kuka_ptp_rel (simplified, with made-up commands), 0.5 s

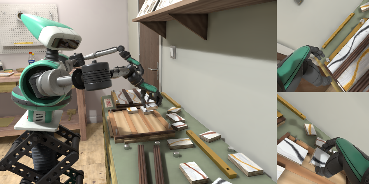R joints 117 47 -104 116 59 -71 77, 548 -115 105, 7 -1 -100, 100 -2 7, 51, tips 15 14 124, 24 79 125, 6 80 125, -10 43 56, -22 41 51. L joints 111 76 -88 88 96 -66 -5, 571 407 170, 0 0 -100, -95 30 0, 64, tips 15 -7 124, 24 -87 126, 6 -86 125, -10 -40 66, -21 -39 60. Torso joints 204. Base. Camera 258 -1189 463, 20 95 -25, 98 -21 -2

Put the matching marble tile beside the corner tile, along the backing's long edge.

R: PTP_REL {A1 -1.08, A2 -0.66, A3 -0.20, A4 -0.03, A5 -1.27, A6 0.80, A7 0.85}
R: GRIP(35.9)
R: SET_thumb({thumb_x 0.6, thumb_y -2.0, thumb_z 0.0})
L: PTP_REL {A1 -0.01, A2 0.02, A3 0.00, A4 -0.08, A5 0.07, A6 0.01, A7 -0.11}
